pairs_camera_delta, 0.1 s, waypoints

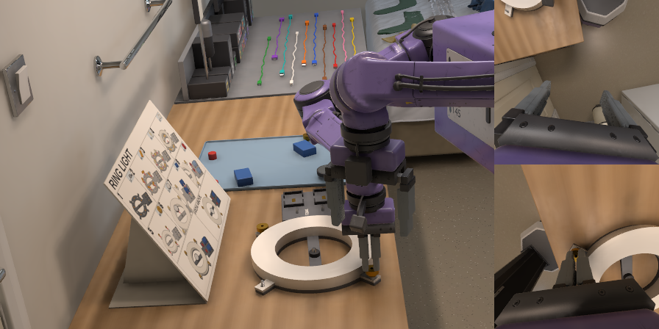R 230 182 1533, 12 90 42, -99 6 15, 9. L 180 80 1195, 11 90 41, 87 11 -48, 94. Base. Camera 868, -12 -90 -41

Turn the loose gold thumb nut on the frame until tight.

R: position x=+0 y=+3 z=+1 rotation rx=-1.7 ry=-13.9 rz=-6.3 grip=+1 | L: position x=+0 y=+0 z=+0 rotation rx=+0.0 ry=+0.5 rz=+0.3 | base forward=+0 left=+0 turn_left=+0.0
